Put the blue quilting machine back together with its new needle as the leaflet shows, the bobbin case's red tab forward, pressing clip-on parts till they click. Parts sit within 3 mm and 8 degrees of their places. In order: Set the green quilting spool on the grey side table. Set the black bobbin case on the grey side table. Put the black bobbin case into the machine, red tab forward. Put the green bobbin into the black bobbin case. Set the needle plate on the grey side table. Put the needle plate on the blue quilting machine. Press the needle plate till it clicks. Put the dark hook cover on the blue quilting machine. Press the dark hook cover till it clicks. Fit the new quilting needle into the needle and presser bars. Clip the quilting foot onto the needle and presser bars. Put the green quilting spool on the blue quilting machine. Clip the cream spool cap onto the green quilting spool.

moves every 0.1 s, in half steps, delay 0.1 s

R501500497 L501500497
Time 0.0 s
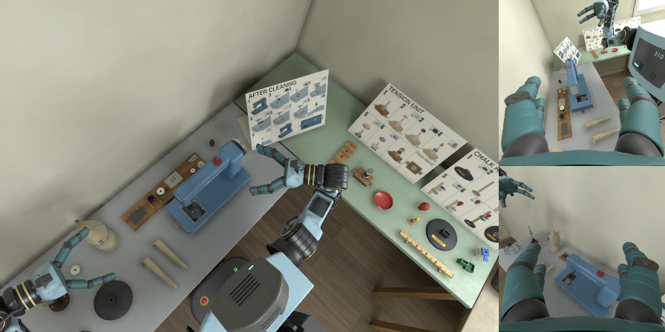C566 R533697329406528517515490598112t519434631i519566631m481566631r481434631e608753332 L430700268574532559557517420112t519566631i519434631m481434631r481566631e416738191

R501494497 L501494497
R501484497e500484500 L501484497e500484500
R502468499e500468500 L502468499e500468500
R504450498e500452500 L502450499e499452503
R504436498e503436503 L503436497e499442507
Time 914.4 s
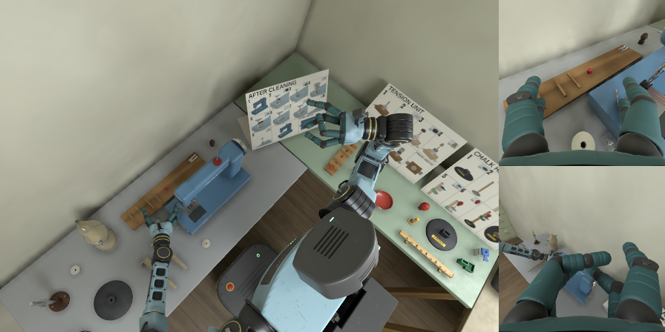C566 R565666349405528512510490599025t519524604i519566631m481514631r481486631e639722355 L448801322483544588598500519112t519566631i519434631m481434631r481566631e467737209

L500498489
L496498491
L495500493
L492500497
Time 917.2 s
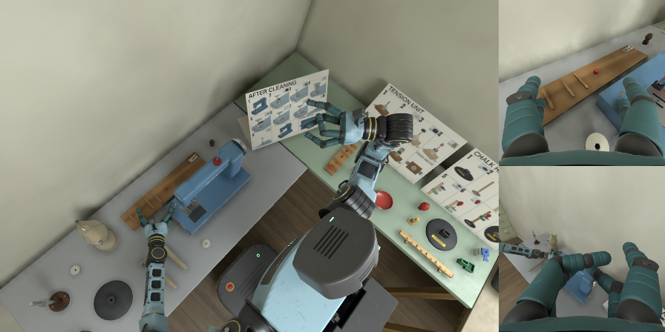C566 R565666349405528513510490599025t519524604i519566631m481514631r481486631e639722355 L443801322483544588598500519112t519566631i519434631m481434631r481567631e468738209

hold
hold
hold
hold
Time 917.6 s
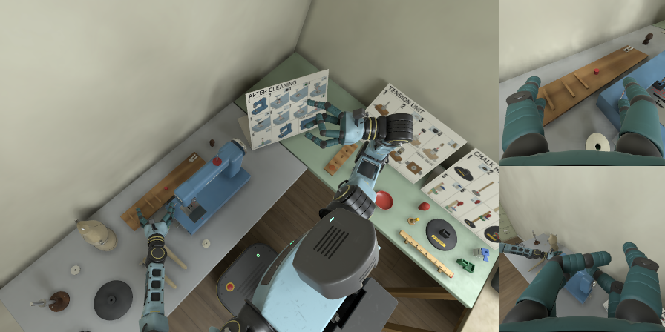C566 R565666349405528513510490599025t519524604i519566631m481514631r481486631e639722355 L443801322483544588598500519112t519566631i519434631m481434631r481567631e468738209

hold
hold
L497500499
L493500499
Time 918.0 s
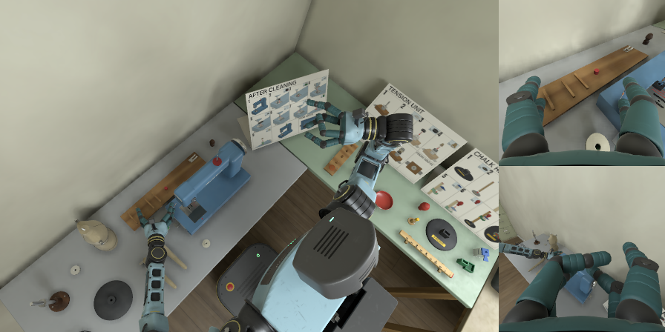C566 R565666349405528513510490599025t519524604i519566631m481514631r481486631e639722355 L443801322483544588598500519112t519566631i519434631m481434631r481566631e468738209

L491500499
L490498502
L491498504
L491498504
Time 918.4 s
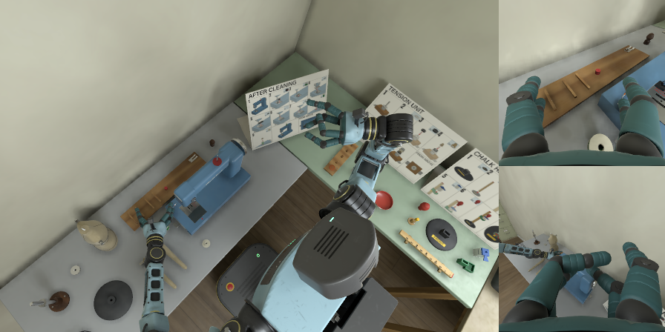C566 R565666349405528513510490599025t519524604i519566631m481514631r481486631e639722355 L442801322483544588598500519112t519566631i519434631m481434631r481567631e469739209

L494500502
hold
hold
hold
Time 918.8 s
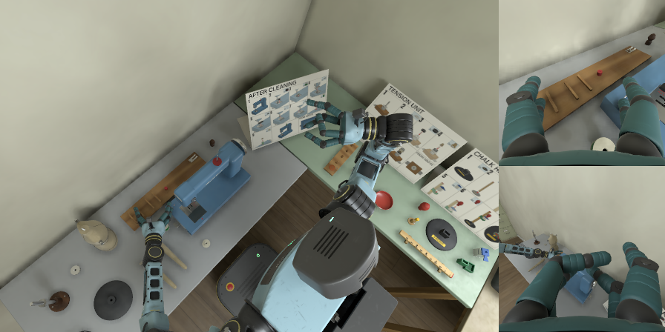C566 R565666349405528512510490599025t519524604i519566631m481514631r481486631e639722355 L441801323483544588598500519112t519566631i519434631m481434631r481567631e469740210

hold
hold
hold
hold
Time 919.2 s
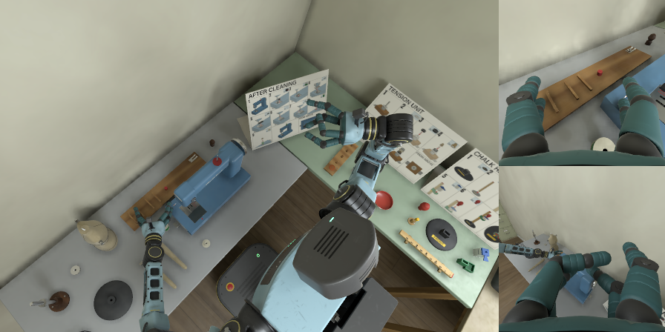C566 R565666349405528513510490599025t519524604i519566631m481514631r481486631e639722355 L441801323483544588598500519112t519566631i519434631m481434631r481567631e469740210

hold
hold
L505496496
L511492495
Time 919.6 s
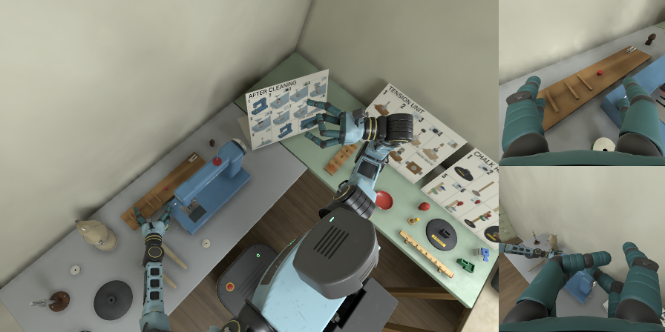C566 R565666349405528512510490599025t519524604i519566631m481514631r481486631e639722355 L441801323483544588598500519112t519566631i519434631m481434631r481567631e469740210

L522490506
L532492521
L536494535
L534498540
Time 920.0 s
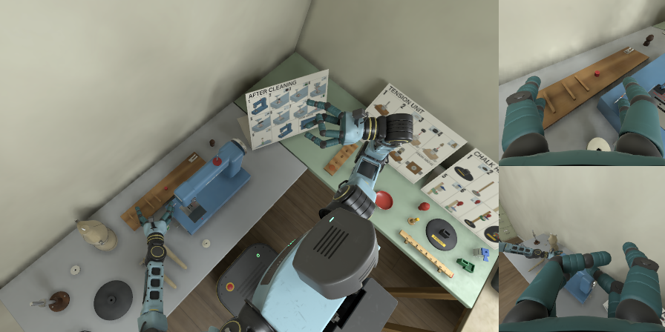C566 R565666349405528513510490599025t519524604i519566631m481514631r481486631e639722355 L443800324482544588598500520112t519566631i519434631m481434631r481566631e467737211

L523500540
L512502534
L503504523
L497506510
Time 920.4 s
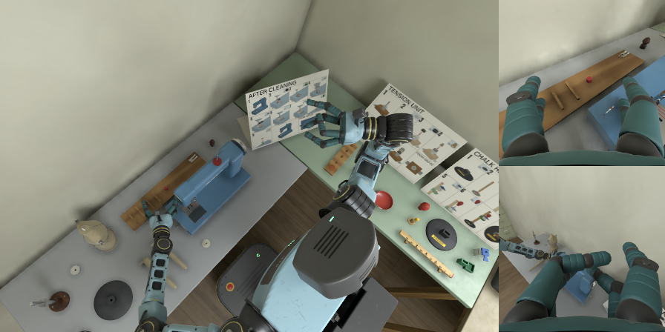C566 R565666349405528513510490599025t519524604i519566631m481514631r481486631e639722355 L448800330482544588598500519112t519566631i519434631m481434631r481566631e466736217

L494504500
L493502492
L494500490
L494500490
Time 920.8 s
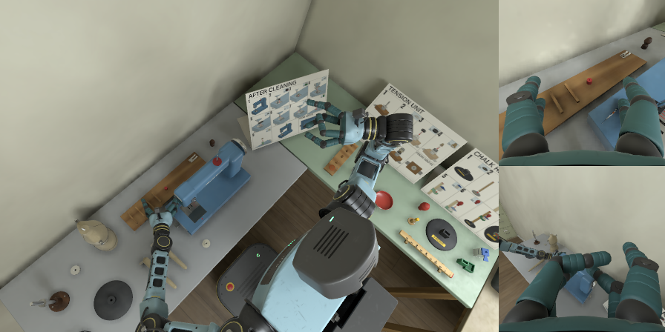C566 R565666349405528513510490599025t519524604i519566631m481514631r481486631e639722355 L447801331483544588598500519112t519566631i519434631m481434631r481566631e466737218

L494500490
L494500491
hold
hold
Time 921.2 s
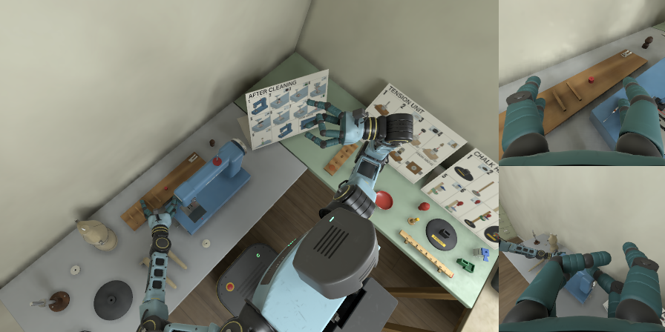C566 R565666349405528512510490599025t519524604i519566631m481514631r481486631e639722355 L446801330483544588598500519112t519566631i519434631m481434631r481566631e467737217

hold
hold
hold
hold
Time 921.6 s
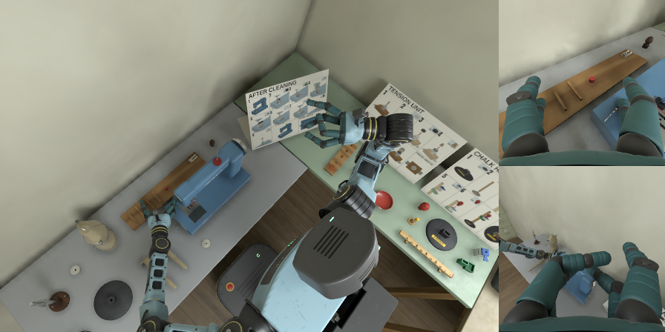C566 R565666349405528512510490599025t519524604i519566631m481514631r481486631e639722355 L445801330483544588598500519112t519566631i519434631m481434631r481566631e467737217

hold
hold
hold
L498498494
L496498491
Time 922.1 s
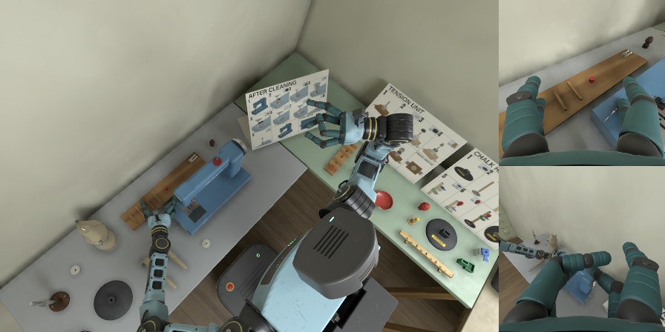C566 R565666349405528512510490599025t519524604i519566631m481514631r481486631e639722355 L445801330483544588598500519112t519566631i519434631m481434631r481566631e467737217

L494498490
L494498490
L494498490
L494498490
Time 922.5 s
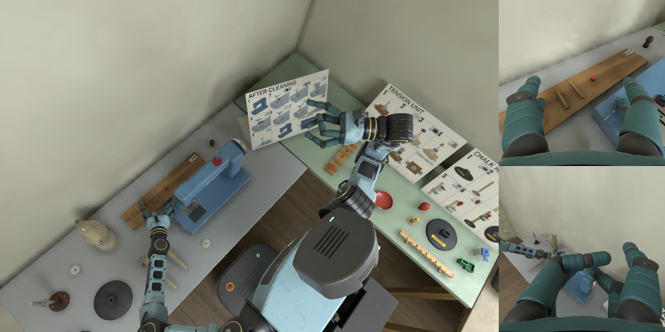C566 R565666349405528512510490599025t519524604i519566631m481514631r481486631e639722355 L445801329483544588598500519112t519566631i519434631m481434631r481566631e467738216

L494500490
L494500490
hold
hold
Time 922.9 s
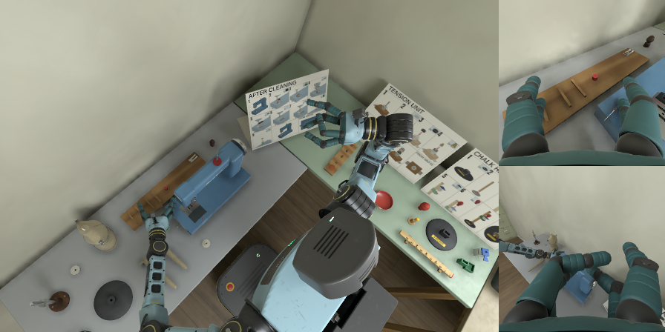C566 R565666349405528512510490599025t519524604i519566631m481514631r481486631e639722355 L443801327483544588598500519112t519566631i519434631m481434631r481566631e467738215

hold
hold
hold
hold
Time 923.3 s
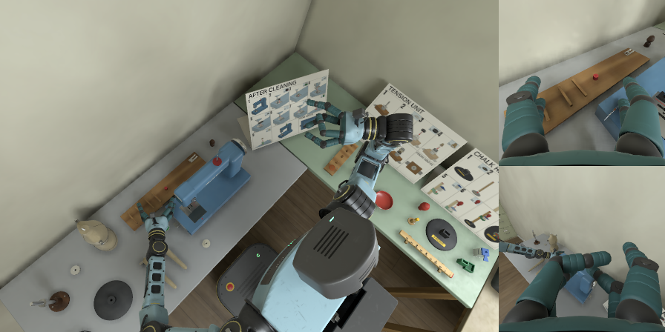C566 R565666349405528512510490599025t519524604i519566631m481514631r481486631e639722355 L443801327483544588598500519112t519566631i519434631m481434631r481566631e468738214

hold
hold
hold
hold
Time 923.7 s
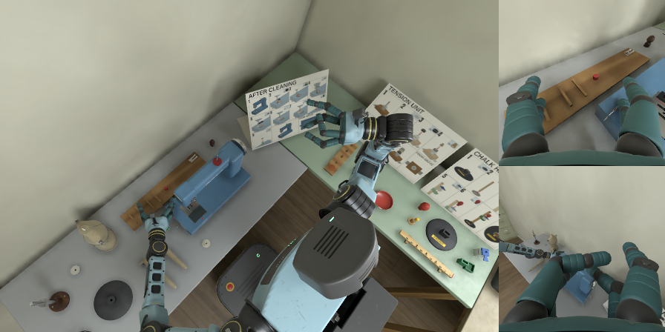C566 R565666349405528512510490599025t519524604i519566631m481514631r481486631e639722355 L443801327483544588598500519112t519566631i519434631m481434631r481566631e468738214

L498498496
L498498494
L495498493
L495500493
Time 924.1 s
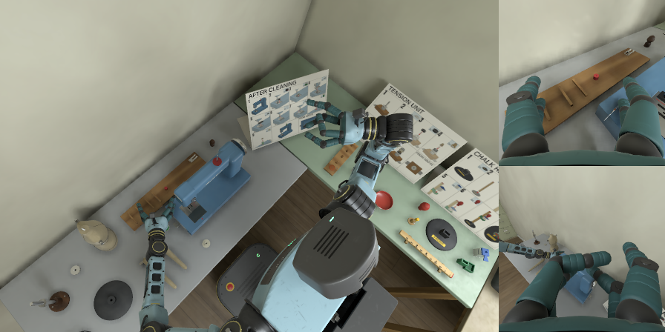C566 R565666349405528512510490599025t519524604i519566631m481514631r481486631e639722355 L443801327483544588598500519112t519566631i519434631m481434631r481566631e468738214

hold
hold
hold
hold
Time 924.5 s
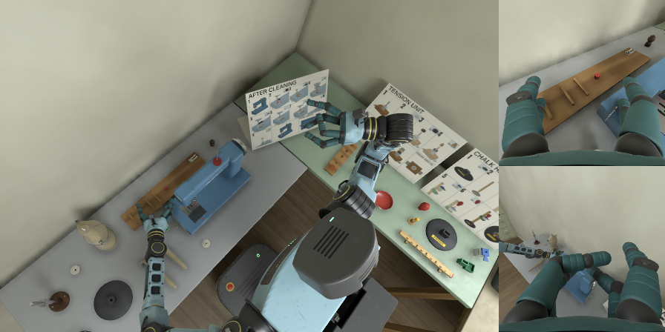C566 R565666349405528513510490599025t519524604i519566631m481514631r481486631e639722355 L442801326483544588598500519112t519566631i519434631m481434631r481566631e468739213

hold
hold
hold
hold
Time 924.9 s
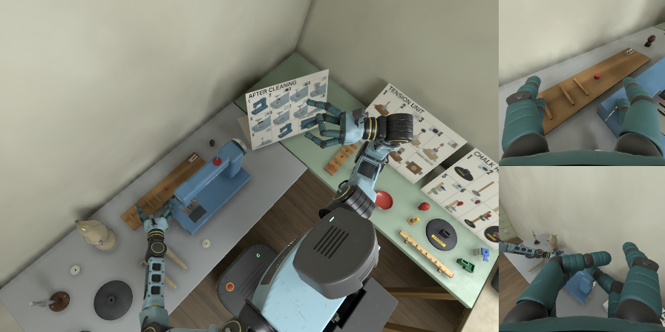C566 R565666349405528512510490599025t519524604i519566631m481514631r481486631e639722355 L442801326483544588598500519112t519566631i519434631m481434631r481566631e468739213

hold
L503496501
L503490503
L503482503
L503476501
L502472499
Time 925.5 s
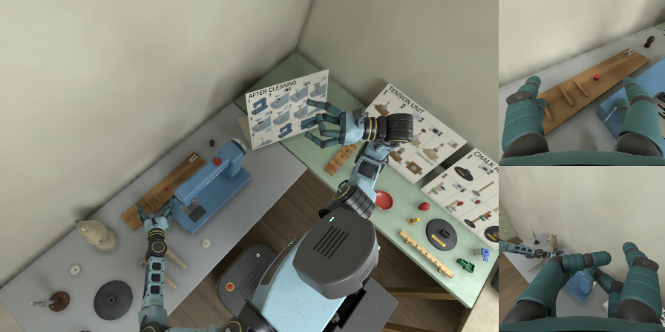C566 R565666349405528513510490599025t519524604i519566631m481514631r481486631e639722355 L443800327482544588598500519112t519566631i519434631m481434631r481566631e467737214

L504472498502502499500
L507478495502514499500
L511486489502528499500
L510496481500540500500e554566474
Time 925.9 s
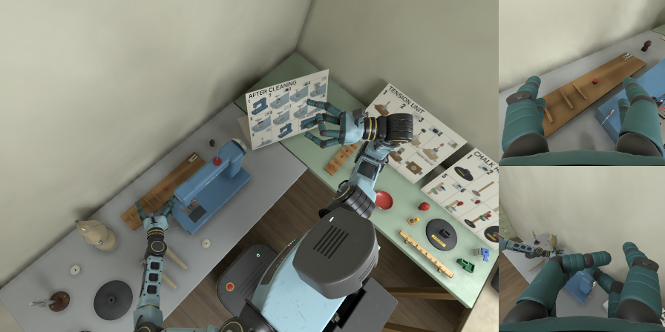C566 R565666349405528512510490599025t519524604i519566631m481514631r481486631e639722355 L444796327486543589599500516112t519566631i519434631m481434631r481566631e465735212

L509500475500544500500e552562485
L508502473502546499500e539544501
L510502477504546498500e519524516
L513500479504546500500e506510526
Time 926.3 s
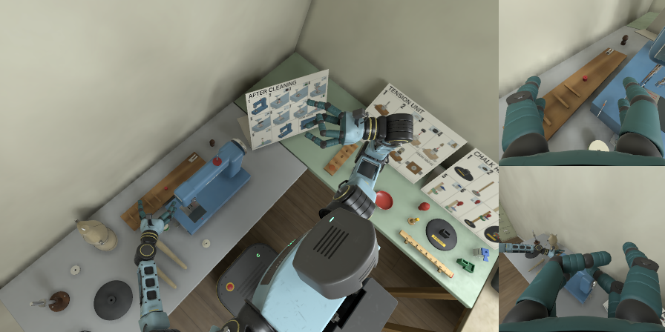C566 R565665349405528512510490599025t519524604i519566631m481514631r481486631e639722355 L445796324507544590600500492112t519566631i519434631m481434631r481566631e472743211

L514498481504546500500
L514496481504546498500
L514498481504546498500
L514498481502546499500
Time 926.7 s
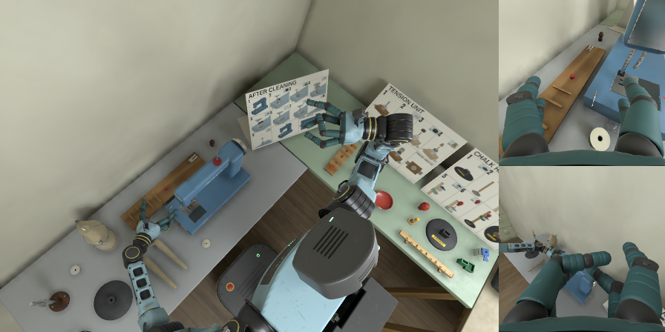C566 R565666349405528513510490599025t519524604i519566631m481514631r481486631e639722355 L448796321527542587596500470112t519566631i519434631m481434631r481566631e472743214

L512498482502544499500
L510498487500532500500
hold
L505498496500508500500
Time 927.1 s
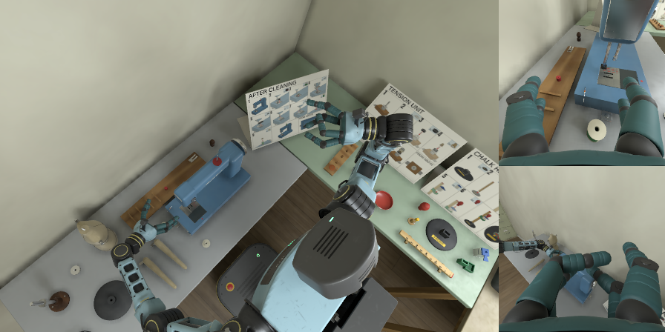C566 R565666349405528513510490599025t519524604i519566631m481514631r481486631e639722355 L450796319547540579586500449112t519566631i519434631m481434631r481566631e471742223

hold
hold
hold
L499500498m500503500r500497500
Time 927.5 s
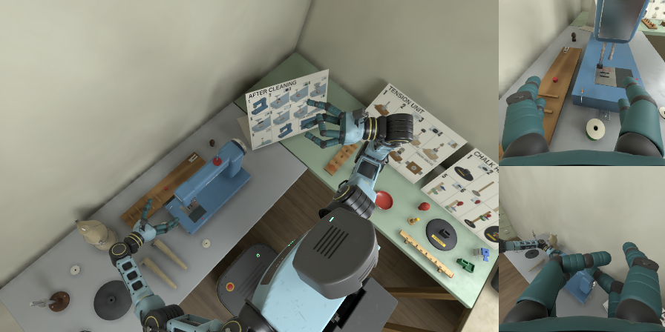C566 R565666349405528513510490599025t519524604i519566631m481514631r481486631e639722355 L450796318550540577584500446112t519566631i519434631m481434631r481566631e470741225

Lm500513504r500486504
Lm500520505r500480505
Lm500520504r500480504
Lm500520503r500480503
Lm500520501r500480501
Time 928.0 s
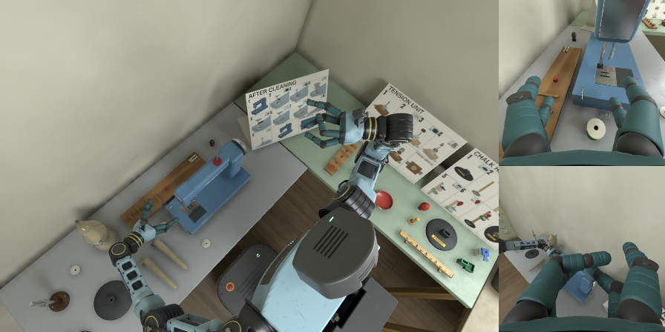C566 R565666349405528512510490599025t519524604i519566631m481514631r481486631e639722355 L450796318550540577584500446112t519566631i519434631m481450635r481550635e470741225

Lm500520500r500480500
Lm500518499r500483499
Lm500514498r500487498
Lm500510497r500490497
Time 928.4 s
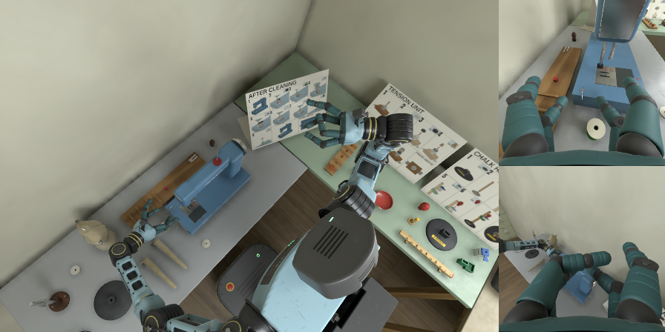C566 R565666349405528512510490599025t519524604i519566631m481514631r481486631e639722355 L450796318550540577584500446112t519566631i519434631m481472636r481528636e470741225

Lm500508497r500493497
Lm500507497r500494497
Lm500505497r500494497
Lr500496498
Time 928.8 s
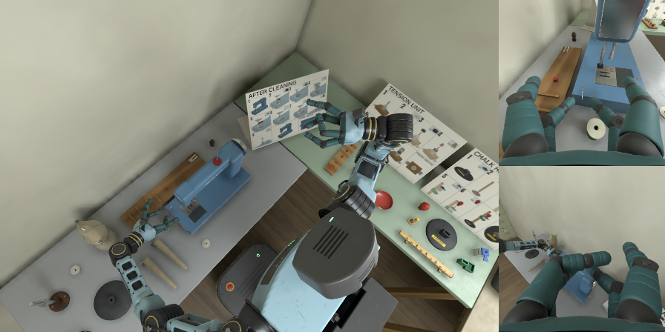C566 R565666349405528513510490599025t519524604i519566631m481514631r481486631e639722355 L450796318549540577584500446112t519566631i519434631m481483633r481518633e470741225

hold
hold
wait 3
L505512502
L507524508
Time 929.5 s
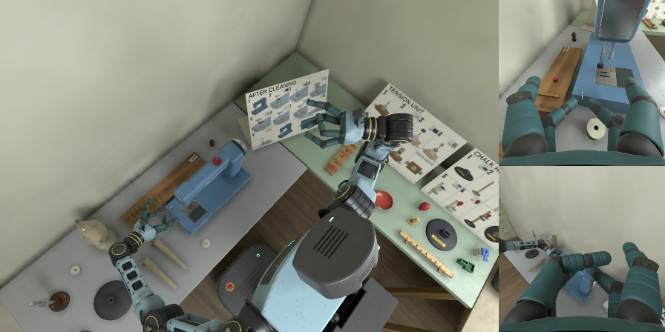C566 R565666349405528513510490599025t519524604i519566631m481514631r481486631e639722355 L450796318549540577584500446112t519566631i519434631m481486631r481514631e470741225

L508532510
L508528510
L507518506
hold
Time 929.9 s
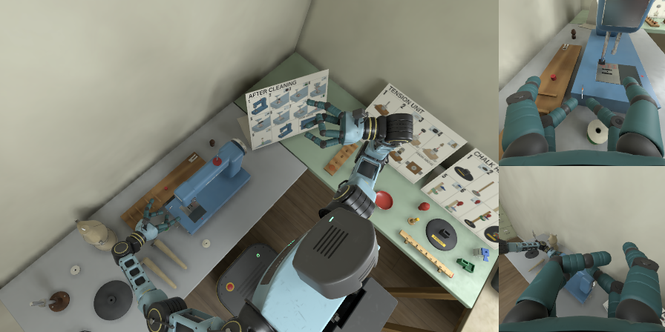C566 R565666349405528513510490599025t519524604i519566631m481514631r481486631e639722355 L451801320550540577584500446112t519566631i519434631m481486631r481514631e472742230

L502502499
hold
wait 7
R500500496
R495508489495494498500
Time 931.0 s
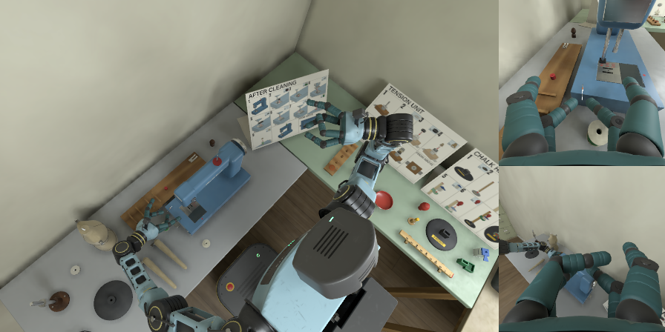C566 R565666349405528513510490599025t519524604i519566631m481514631r481486631e639722355 L452801320549540577584500446112t519566631i519434631m481486631r481514631e472742231

R486520477482484492500
R476538458466472486500
R468554437448458478500
R468564411427444469500
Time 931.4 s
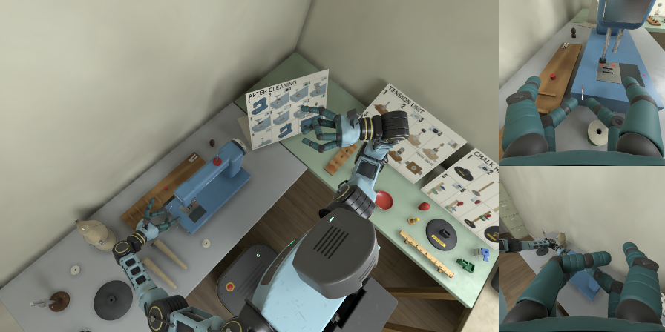C566 R561671343406535496498505600025t519525604i519566631m481514631r481486631e639723355 L452801320549540577584500446112t519566631i519434631m481486631r481514631e472742231

R477566391406430460500e486522497
R494556373387418451500e483528496
R516536368368408441500e480534493
R536506377353400430500e482536488
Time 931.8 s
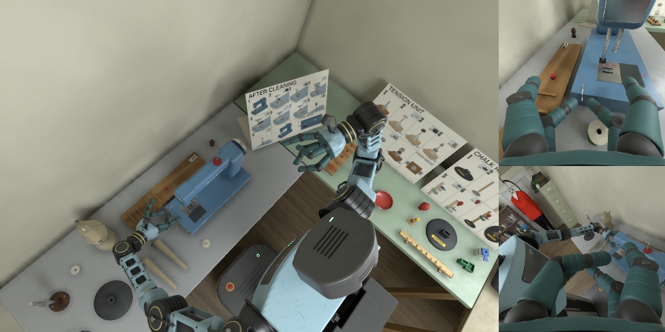C566 R559680327423538448472552581025t519525604i519566631m481514631r481486631e637725354 L452801320549541577584500446112t519566631i519434631m481486631r481514631e472742231

R553468407338394419500
R557436455328386410500
R546418518320378403500e485548474
R516422588315370400500e487550469
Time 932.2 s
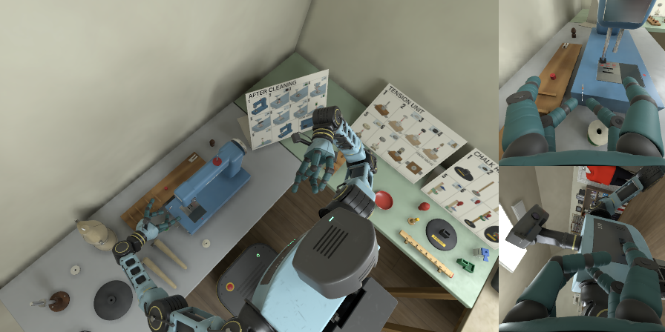C566 R569672312485478404493597479025t519525604i519566631m481514631r481486631e634734351 L452801320549540577584500446112t519566631i519434631m481486631r481514631e472742231

R474454649310362400500e489550463
R425512692307358403500e491550456
R379590707307356412500e495550450
R345672688306360421500e498548447
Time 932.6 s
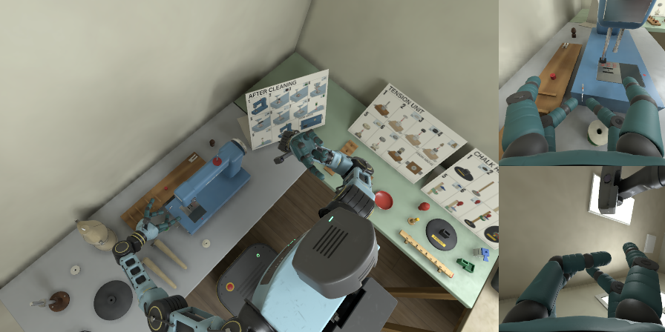C566 R562668340504404471572523434025t519525604i519566631m481514631r481486631e633741345 L451801320549541577584500446112t519566631i519434631m481486631r481514631e472742231

R328750639306368432500e502544445
R331810573309380439500e505538444
R350844498315394448500e506532446
R384850428325410452500e509526449
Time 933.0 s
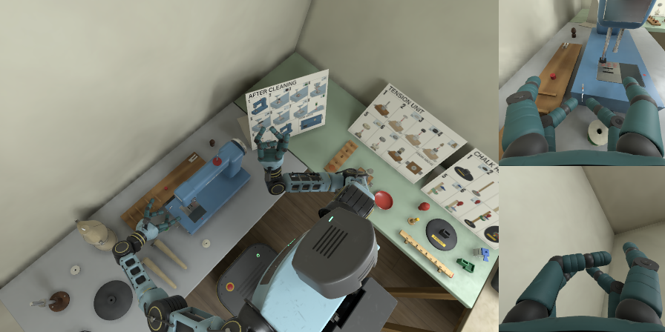C566 R537703360466420550592460499025t519525604i519566631m481514631r481486631e632746339 L451801320549541577584500446112t519566631i519434631m481486631r481514631e472742231

R424832371337426456500e511520452
R460796337354440460500e511516459
R489748325373454463500e510510466
R509696332394464468500e508508473
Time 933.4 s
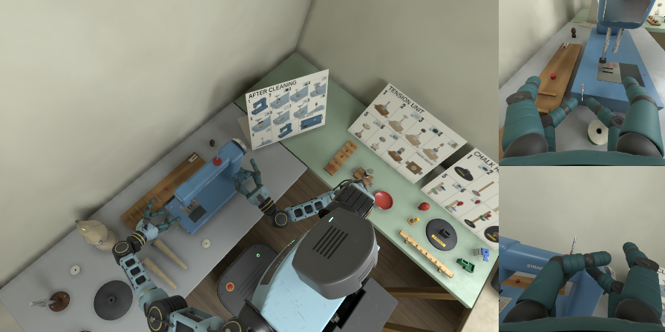C566 R524756342429489569569473567025t519525604i519566631m481514631r481486631e634750330 L451801320549540577584500446112t519566631i519434631m481486631r481514631e472742231

R519644356418474473500e507504480
R520596395442482480500e505502487
R515554436467490488500
hold
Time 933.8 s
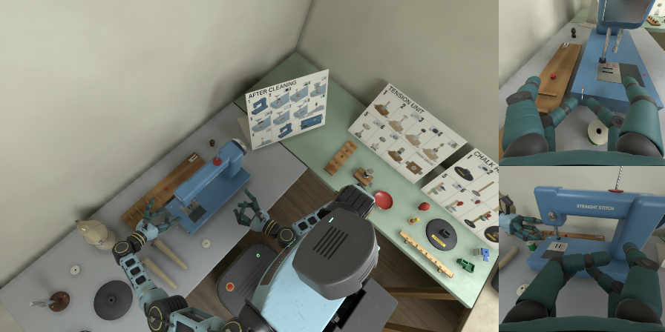C566 R526781319421528555557499582025t519525604i519566631m481514631r481486631e635752326 L451801320550540577584500446112t519566631i519434631m481486631r481514631e472742231

hold
R503502497497498499500
hold
hold
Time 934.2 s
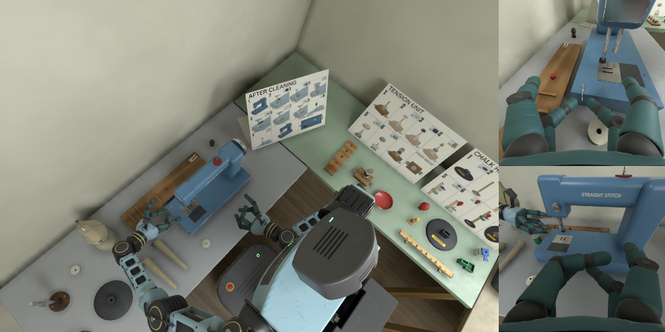C566 R526782318421531553556500583025t519525604i519566631m481514631r481486631e635752326 L451801320550540577584500446112t519566631i519434631m481486631r481514631e472742231

Rt500499501m500501500
Rt500489513m500509503r500491503
Rt500463529m500526505r500474505
Rt500435529m500542502r500457502
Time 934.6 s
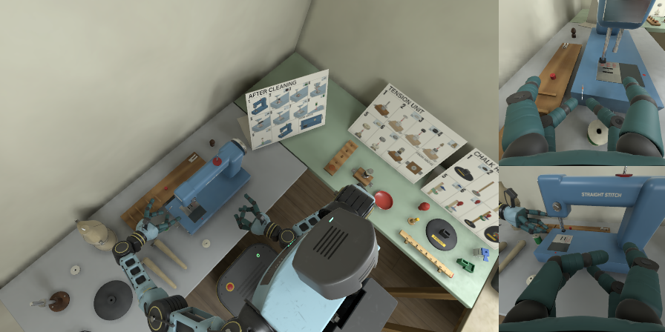C566 R526782318421531553556500583037t519513617i519566631m481522634r481478634e635751326 L451801320550540577584500446112t519566631i519434631m481486631r481514631e472742231

Rt500424515m500544498r500456498
Rm500532495
Rt500468495r500483496
hold
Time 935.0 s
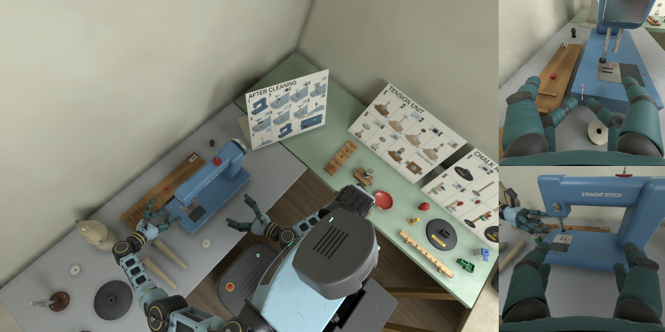C566 R526782318421531553556500583111t519439633i519566631m481563632r481437632e635751326 L451801320550540577584500446112t519566631i519434631m481486631r481514631e472742231

Rt500495498
hold
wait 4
L505502502
L509506505
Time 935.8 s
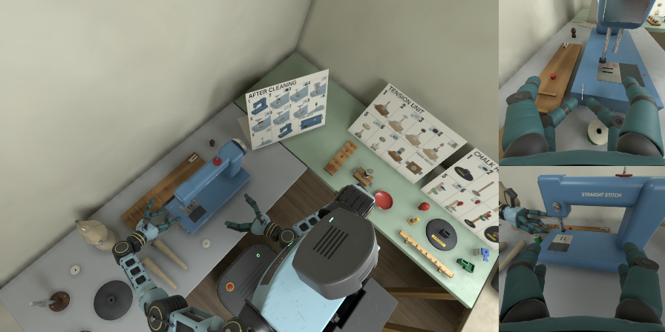C566 R526782318421531553556500583112t519434631i519566631m481566631r481434631e635751326 L451801320550540577584500446112t519566631i519434631m481486631r481514631e472742231

L511508506
L510506509498500501500
L509504507
L507502506
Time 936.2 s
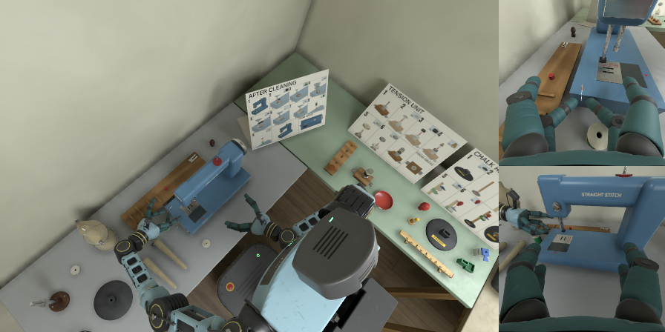C566 R526782318421531553556500583112t519434631i519566631m481566631r481434631e635751326 L453803322549541577584500446112t519566631i519434631m481486631r481514631e473742233

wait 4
Lr500501501
hold
Lr500502501
hold
Lr500503501
L502498499
L500498496
L500498494r500503501
